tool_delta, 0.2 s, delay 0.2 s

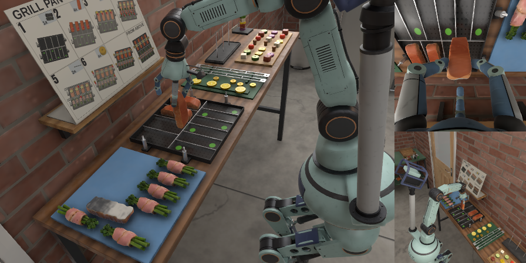R -127 519 853, -15 99 7, -82 -9 -56, 67, tips 0 -32 146, 23 19 151, -55 32 146. Base. Camera 692, -6 62 78, 100 10 0

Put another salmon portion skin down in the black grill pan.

R490474521507510501485t500509498i491489496m500500500 B500500500
